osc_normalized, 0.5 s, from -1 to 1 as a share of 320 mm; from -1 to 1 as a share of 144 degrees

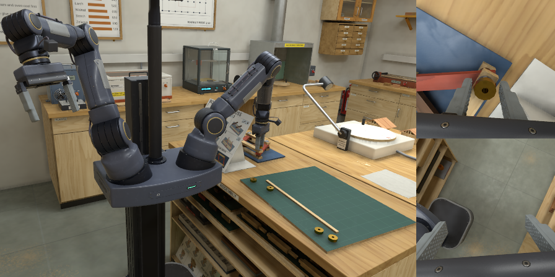R 255 -389 440, 35 20 -91, 50 -86 0, 110. L -74 597 77, 1 0 -100, 42 -91 0, 38. Base. Camera 1159 -488 675, -80 50 -33, 51 86 4

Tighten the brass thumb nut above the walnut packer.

[0.000, 0.000, 0.000, 0.000, 0.000, 0.000, -1.00, -0.001, 0.000, 0.000, -0.004, 0.001, 0.422, 0.31, 0.000, 0.000, 0.000]
